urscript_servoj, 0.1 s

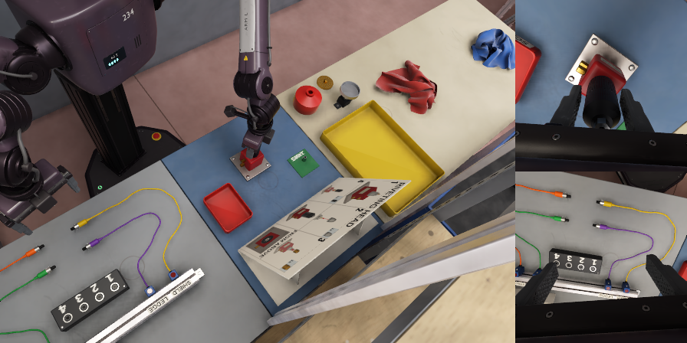R joints 17 138 -5 124 -73 46 122, 327 -395 299, 0 0 -100, 0 100 0, 110. L joints 128 9 -145 97 -39 32 -172, 512 101 106, 0 1 -100, -24 97 1, 48. Torso joints 748. Base. Camera 745 -398 1061, -16 41 -90, 79 60 13
servoj([0.2959, 2.4007, -0.0827, 2.1664, -1.2784, 0.8009, 2.1252]) # right
rq_move(0) # right
servoj([2.2292, 0.1566, -2.5375, 1.6882, -0.6750, 0.5572, -3.0072]) # left
rq_move(144) # left
set_torso([0.748])
set_base([0.000, 0.000, 0.0000])

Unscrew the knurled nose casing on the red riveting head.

servoj([0.2946, 2.4010, -0.0812, 2.1661, -1.2781, 0.8013, 2.1263]) # right
servoj([2.2275, 0.1592, -2.5366, 1.6875, -0.6767, 0.5555, -3.0052]) # left
set_base([0.000, 0.000, 0.0002])
